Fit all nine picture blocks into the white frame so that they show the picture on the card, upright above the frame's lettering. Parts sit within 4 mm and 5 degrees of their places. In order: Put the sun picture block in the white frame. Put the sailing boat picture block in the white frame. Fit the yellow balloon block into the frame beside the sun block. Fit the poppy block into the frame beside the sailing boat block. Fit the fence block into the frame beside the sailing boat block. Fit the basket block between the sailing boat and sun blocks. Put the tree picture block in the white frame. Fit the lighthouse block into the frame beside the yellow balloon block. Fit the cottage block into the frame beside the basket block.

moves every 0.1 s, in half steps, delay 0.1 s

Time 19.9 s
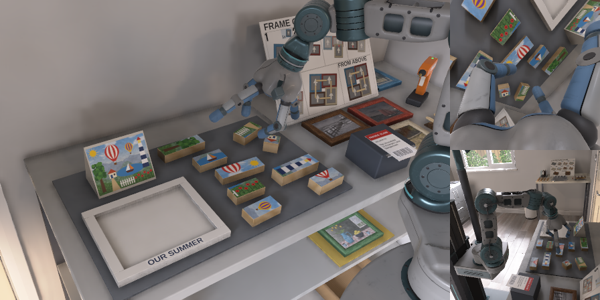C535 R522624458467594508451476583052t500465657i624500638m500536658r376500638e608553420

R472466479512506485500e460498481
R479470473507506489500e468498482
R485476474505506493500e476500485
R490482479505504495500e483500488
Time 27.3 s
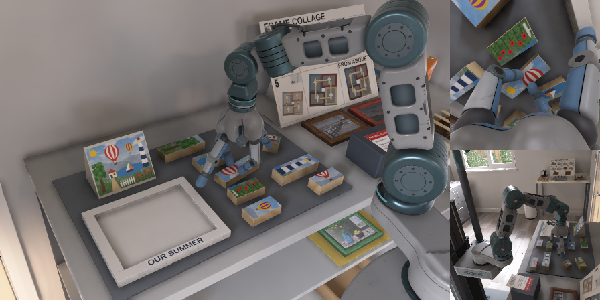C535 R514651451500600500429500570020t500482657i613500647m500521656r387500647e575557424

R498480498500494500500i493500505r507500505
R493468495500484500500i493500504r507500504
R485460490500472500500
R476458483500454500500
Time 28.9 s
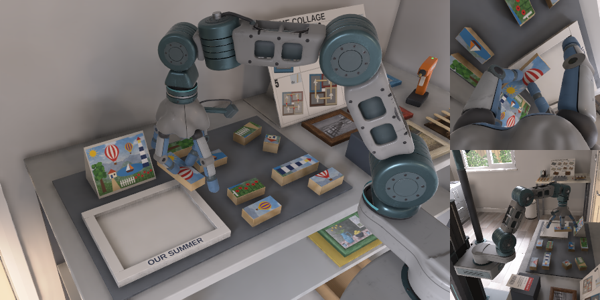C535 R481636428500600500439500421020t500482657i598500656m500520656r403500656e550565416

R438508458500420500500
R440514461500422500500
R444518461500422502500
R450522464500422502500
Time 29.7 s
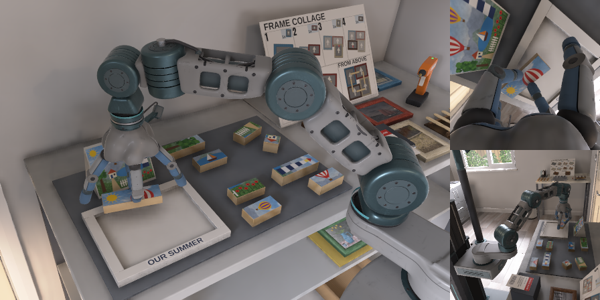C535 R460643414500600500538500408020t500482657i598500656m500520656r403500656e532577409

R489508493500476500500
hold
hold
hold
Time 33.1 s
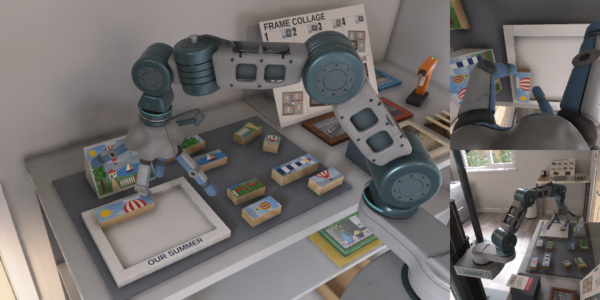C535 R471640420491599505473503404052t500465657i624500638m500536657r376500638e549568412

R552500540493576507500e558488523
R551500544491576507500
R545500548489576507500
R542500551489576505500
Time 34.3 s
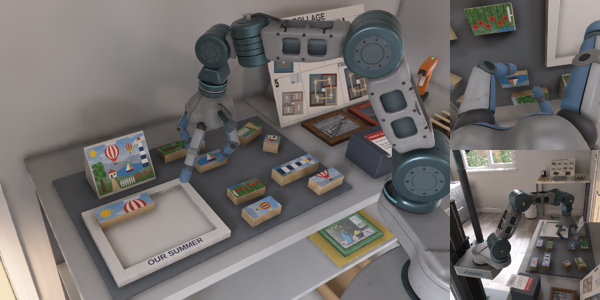C535 R497643453496600502411495546052t500465657i624500638m500536657r376500638e566565428

R508514535496564496500
R505512529496552496500e490516519
R502508518498536498500
R503504512500522500500
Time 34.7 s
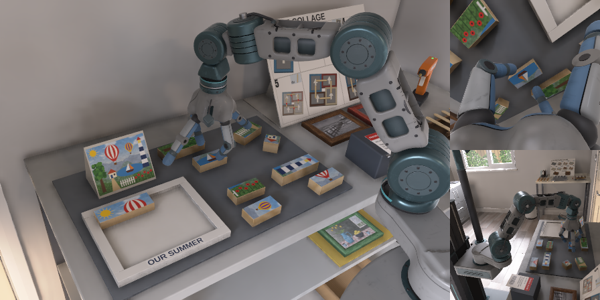C535 R498645460499600500436499577052t500465657i624500638m500536657r376500638e563567431

R501502506500510500500
hold
hold
hold
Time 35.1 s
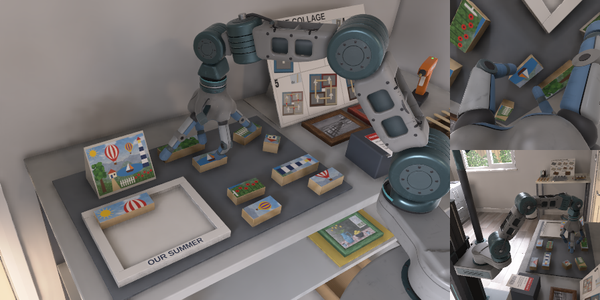C535 R498646461500600500445500583052t500465657i624500638m500536657r376500638e563568432

R500512498t500505500m500494500
R500526500t500511500m500488500
R502528500t500511500m500488500
R500522500t500512500m500488500
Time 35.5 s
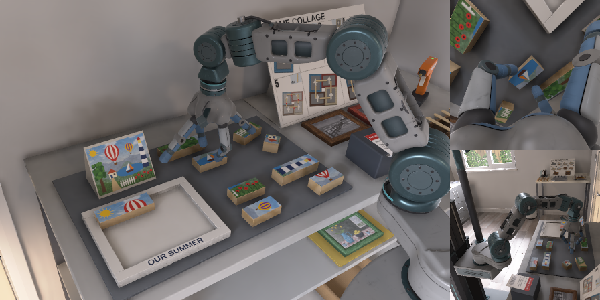C535 R498649461500600500444500583043t500469657i624500638m500531658r376500638e563568433

R500512500t500501500m500498499
R500506500t500505498i497500502m500492497r501500501
R500506500t500510495i494500505m500484493r504500504
Rt500513494i493500506m500480491r507500506
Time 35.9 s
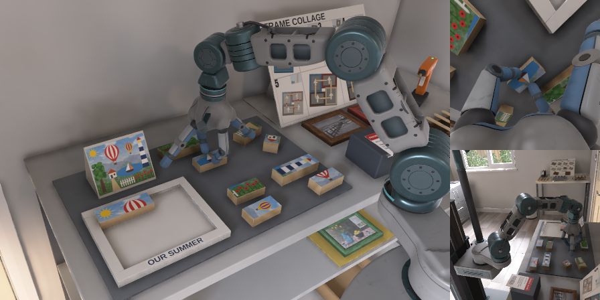C535 R498651461500600500444500583027t500477657i624500638m500523657r376500638e562569433

Ri493500505r507500506
Rt500510496i493500505r507500506
R500502500i493500505r507500505
R500496500i493500505r507500505
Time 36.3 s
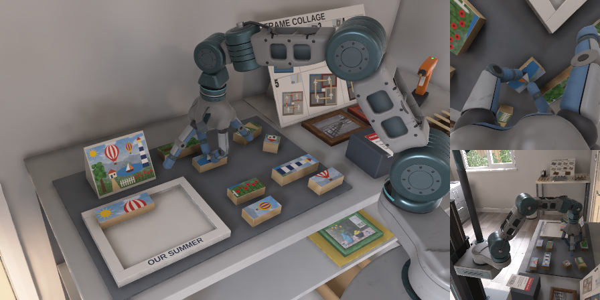C535 R498651461500600500444500583020t500480656i615500645m500519656r384500645e562569433

R500486498i493500505
R499474494i493500504r507500504
R494460479i493500504r506500504
R486452462i492500504r506500503
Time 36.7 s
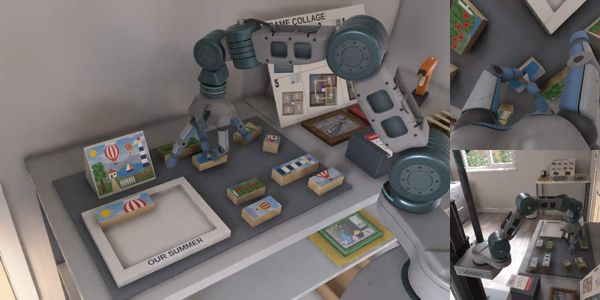C535 R498649461500600500444500583020t500480656i607500650m500519656r391500650e563568432

R479458439i493500504r505500503
R473474420
R469490406i496500502r504500502
R464498395
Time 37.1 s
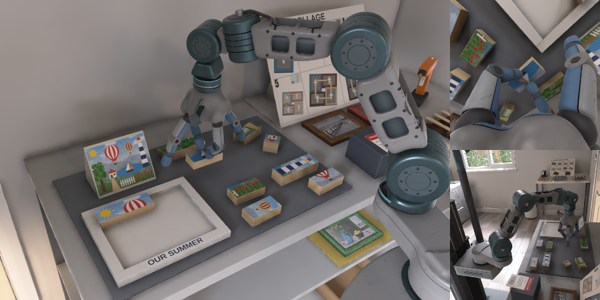C535 R494641449500600500444500583020t500480656i599500655m500519656r397500654e562565427

R463500389
R463500389
R465502391r502500501
R466504395
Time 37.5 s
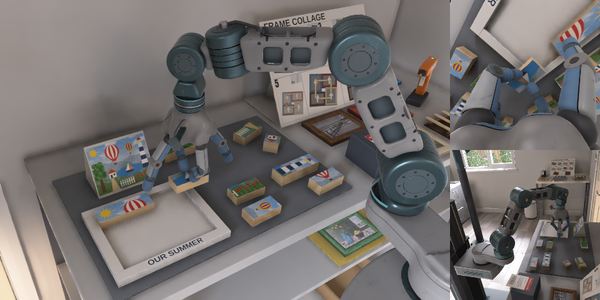C535 R486640424500600500444500583020t500480656i597500656m500519656r400500655e556564415

R470508410e472512466
R476508429
R484508452
R490504469
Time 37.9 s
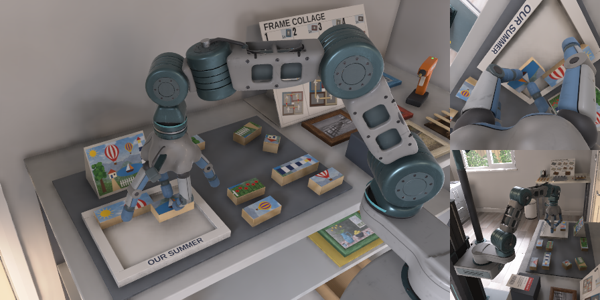C535 R480642406500600500444500583020t500480656i597500656m500519656r402500656e551566409

R496502485
hold
hold
R502504502t500509496m500486493r501500500
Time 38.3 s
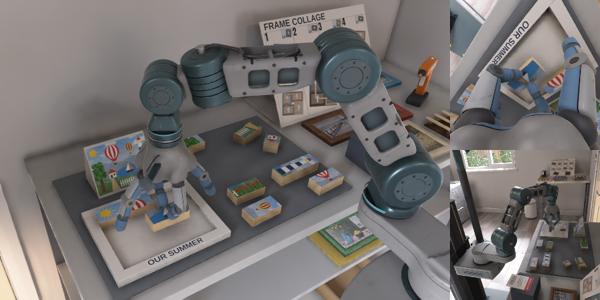C535 R479642403500600500444500583020t500480656i597500656m500519656r402500656e550566408

R504508504t500508497m500487494
R502514502t500507497m500489495
R500520502t500506497
R500522500m500490495
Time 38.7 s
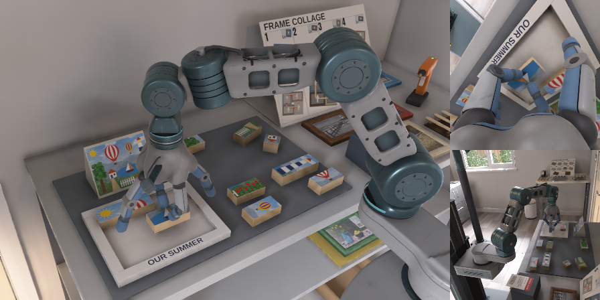C535 R479644404500600500444500583020t500481656i597500656m500519656r403500656e550566408

R502518502m500491496
R500512500t500505498
R500508500
R500508500
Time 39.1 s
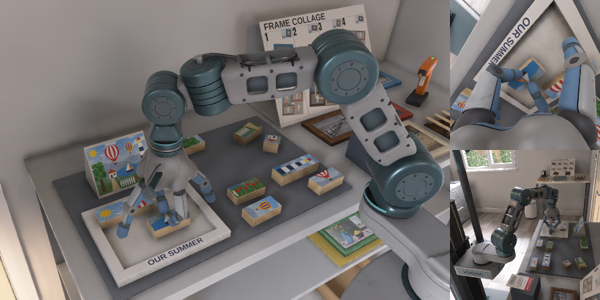C535 R479648404500600500444500583020t500481656i597500656m500520656r403500656e550567408

R502506500
Rm500492496
hold
hold
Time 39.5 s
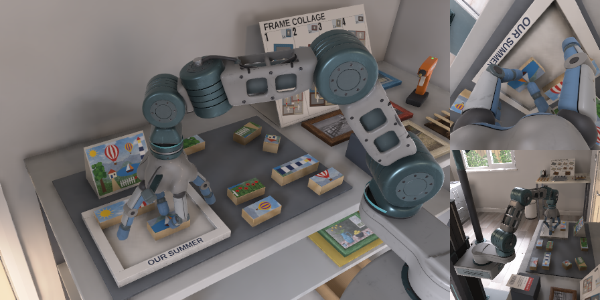C535 R479649404500600500444500583020t500481656i597500656m500519656r403500656e550567408

R500500500t500503498i503500499m500494497r497500499
R500498500t500495500i512500493m500503499r487500493
R500496500t500487501i517500490m500513501r481500489
R500492500t500485502i520500487m500516502r479500485
R502486500i518500487r484500488
R510480503r490500491
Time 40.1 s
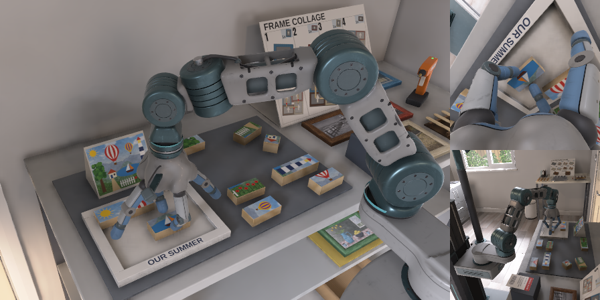C535 R479648404500600500444500583040t500470657i612500647m500528657r386500647e550567408

R529478507t500498500m500503500
R553478514500498500500r498500498
R580484520
R604494526500496500500
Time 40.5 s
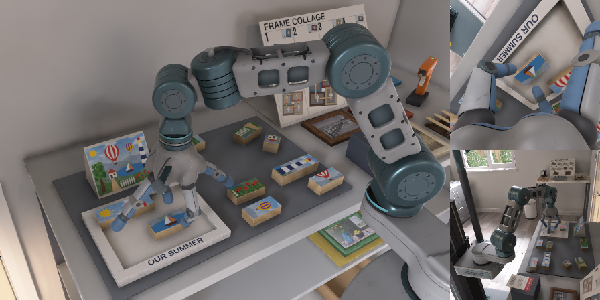C535 R485644405500600500444500583051t500465658i624500638m500535658r377500638e556564409

R619500530500496498500
R623500531500496498500
R612506527498496498500
R592512523
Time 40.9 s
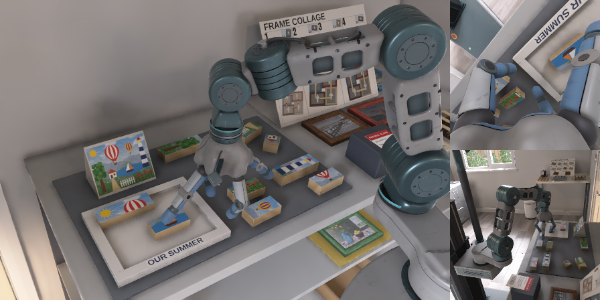C535 R511644412499600501441499581052t500464658i624500638m500535657r376500638e583555415

R565512516500498498500
R539510509
R518506504
hold
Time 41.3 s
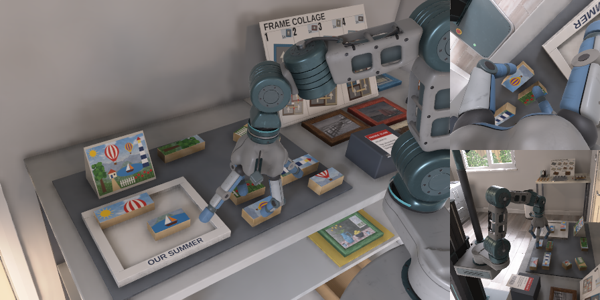C535 R524646415500600501440499580052t500464658i624500638m500535657r376500638e591554416

hold
hold
R500512500t500513500m500488500
R500522500
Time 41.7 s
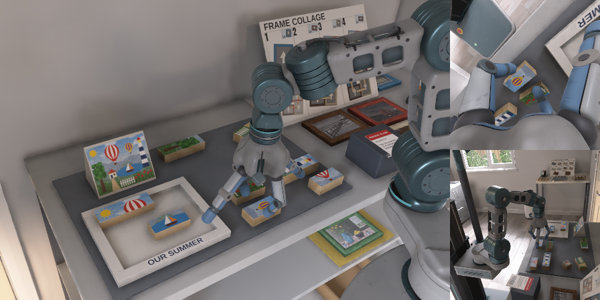C535 R524646415500600501440500580051t500465658i624500638m500535657r376500638e591554416

R500524500t500513500m500488500
R500520500m500489500
R500512500t500506500m500495500
R500508500m500494500
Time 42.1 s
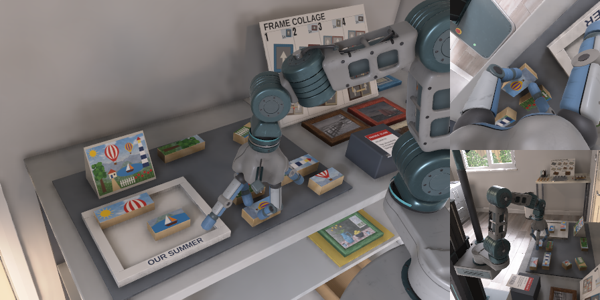C535 R524650415500600500440500580025t500479658i624500638m500522658r376500638e589554416

Rt500506497i499500501m500492496r501500501
Rt500511495i496500504m500484493r505500504
Rt500514493i493500506m500479489r507500506
Ri493500506
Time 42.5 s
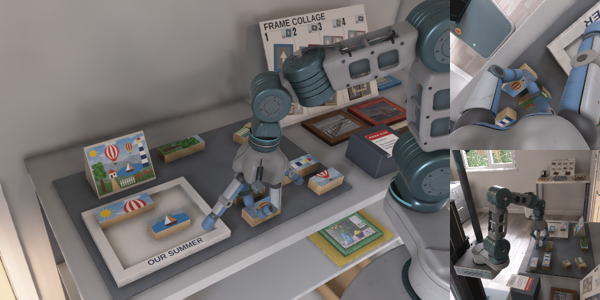C535 R524650415500600500440500580019t500481657i622500640m500520657r378500640e589554415

R500504500i493500505r507500505
R500498502i493500505r507500505
R498486502i493500505r507500505
R494472499498496500500i493500505r507500505
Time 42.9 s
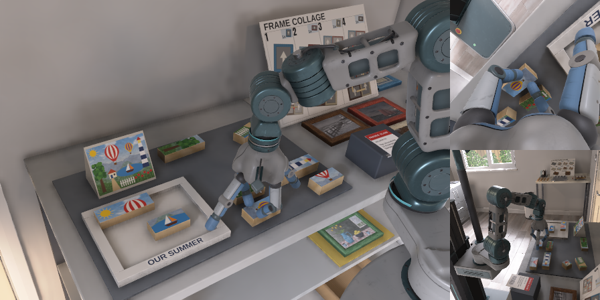C535 R524650415500600500440500580019t500482657i613500647m500520657r386500646e589554416

R482454498500484500500i493500505r507500505
R468446500500470500500i493500504r507500504
R450456500500452500500i495500503r507500504
R436472500500436500500r508500504
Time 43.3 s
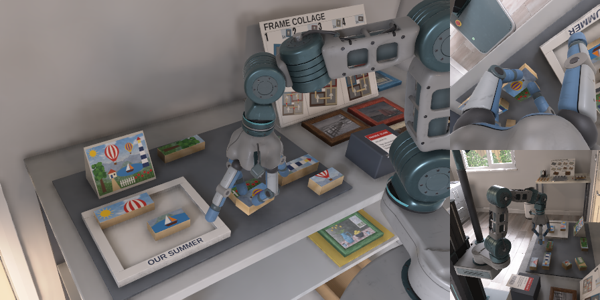C535 R519641415500600500429500570019t500482657i605500652m500520658r394500652e589554415

R424488499500426500500i496500502r507500504
R418498498500422500500
R415502500500420500500
R417502500502420500500i497500501e424532495
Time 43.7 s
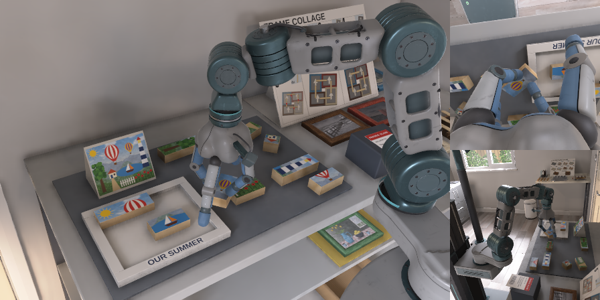C535 R503638415501600499403501523019t500482657i601500654m500520658r402500656e575557415

R418502498502420502500
R420504499500422502500i497500501
R428508499500432502500
R442510499500444502500
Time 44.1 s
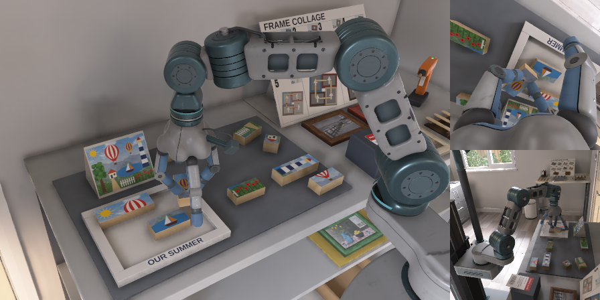C535 R484639415501600500407501462019t500482657i598500655m500520658r402500656e555565414

R462506500502460502500
R476504499502476500500
R490502501500490500500
hold
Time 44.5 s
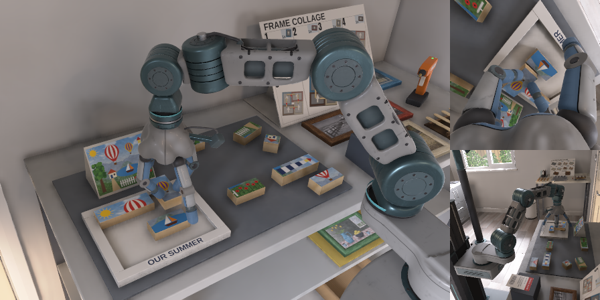C535 R478640415501600500417501444019t500482657i598500656m500520658r402500656e550568413

hold
hold
hold
R500504500502500502500t500511495m500482491
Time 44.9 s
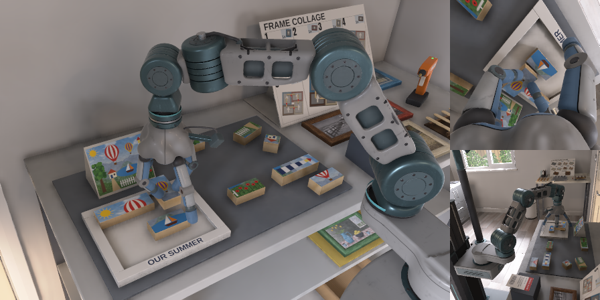C535 R478640415500600500417500444019t500482657i598500656m500520658r402500656e550568413

R500506502t500510495m500484492
R500512502t500510496m500485493
R500516500t500509496m500486493
R500520498m500486494
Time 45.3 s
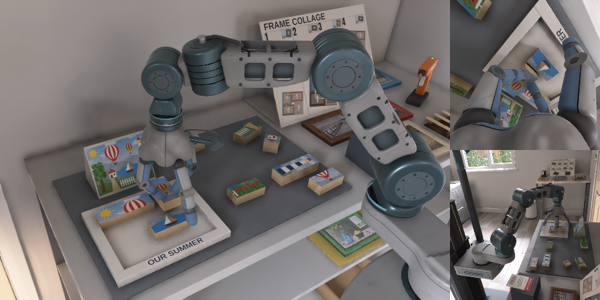C535 R478642415499600500417500444019t500482657i598500656m500520658r402500656e550568413

R500520496t500508496m500487494
R498518498
R498516500
R500512502
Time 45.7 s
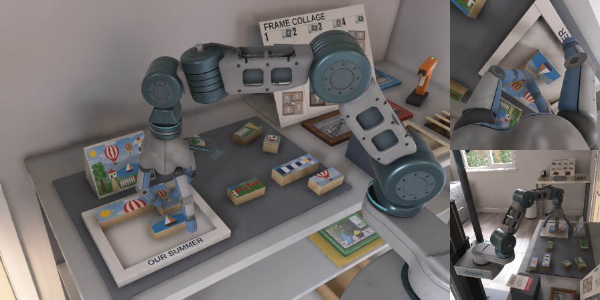C535 R478647414500600501417500444019t500482657i598500656m500520658r402500656e549569413

R500510502
R500506502
R500506500
hold
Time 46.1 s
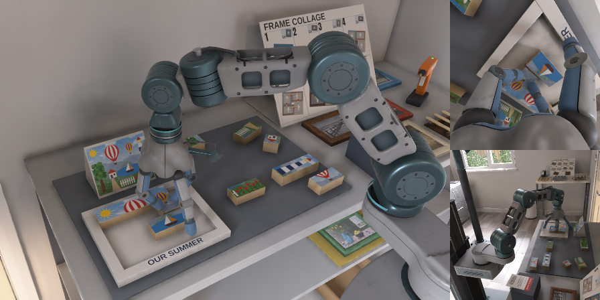C535 R478648415499600500417500444019t500482657i598500656m500520658r402500656e549569413

hold
R500502500t500505497i502500499m500490495r498500499
R500500500t500496499i512500494m500501498r488500493
R500496500t500485500i519500489m500513499r485500491
R500492500t500482501i520500487m500517501r477500484
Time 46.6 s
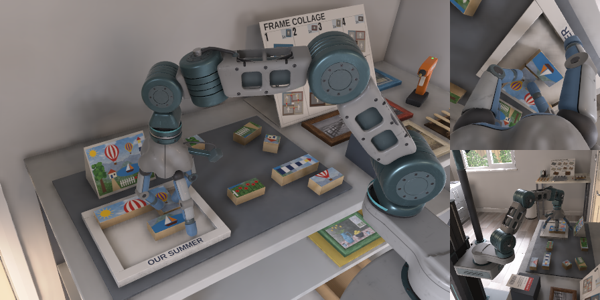C535 R478648415499600500417500444025t500477656i607500651m500521656r394500651e549569413

R502490500500502500500i514500490m500516501r483500488
R506490503500506500500i511500491r488500490
R515486508500518500500
R527482513500532500500m500501500
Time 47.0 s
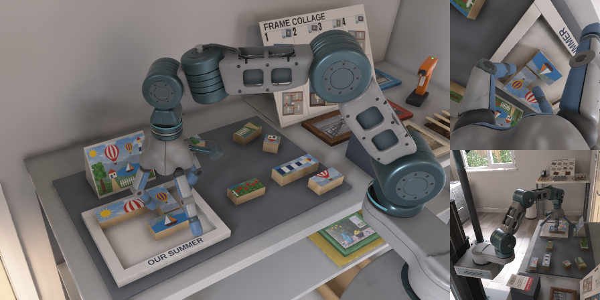C535 R478646415499600500415500447054t500463658i622500640m500537657r377500639e549569413

R540484519500550500500
R552488524500564500500
R563492530500574500500
R571496533498580500500
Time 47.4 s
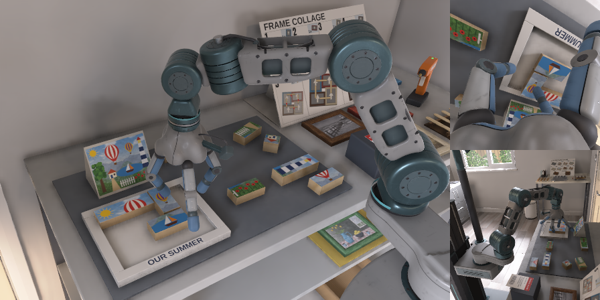C535 R489643420499600501400499490055t500463658i624500638m500537657r376500638e560563415

R571498533498582500500
R571500533498582500500
R571500533498582500500e563486515
R571500533498582498500e561490515
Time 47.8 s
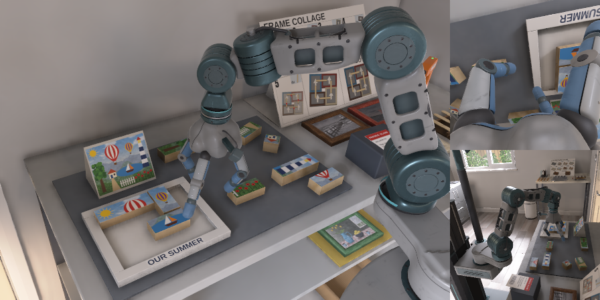C535 R502643426499600500409499541055t500463658i624500638m500537657r376500638e570559418

R571504533500580498500
R567508530500578498500
R559510527500570500500
R548510524498558500500
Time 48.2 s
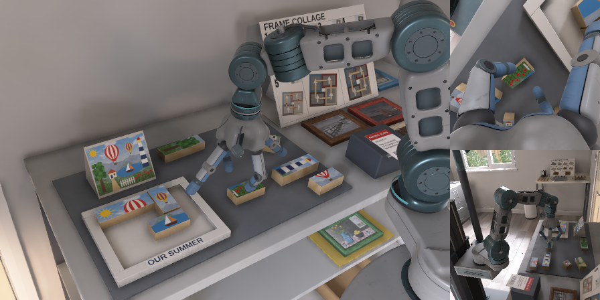C535 R517644433500600501446499584055t500463658i624500638m500537657r376500638e583557420

R532510516498540500500
R519506508500526500500
R510502503
hold
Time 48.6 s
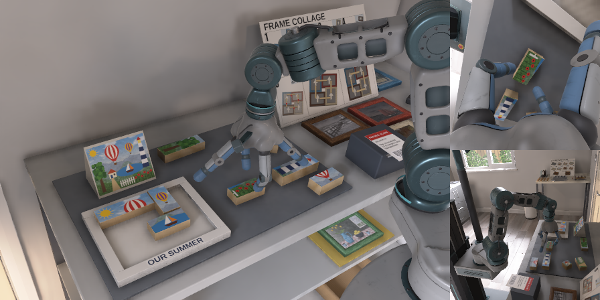C535 R523646436499600500471500596055t500463658i624500638m500537657r376500638e589556421

hold
hold
R500514500500500498500t500513500m500489500
R500526500m500488500
R498528500t500513499m500488500
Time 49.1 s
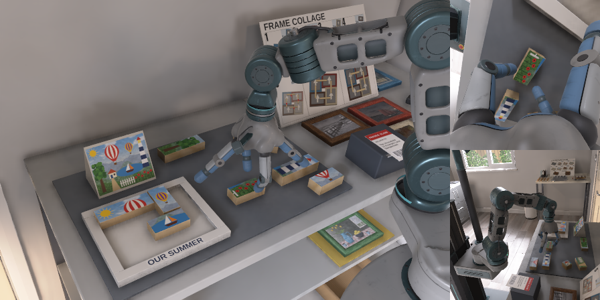C535 R523648436500600500471500596045t500469658i624500638m500533658r376500638e589556421

R500522498t500509499m500488500
R500514498m500493500
Rt500504500m500495500
Rt500501500m500497499
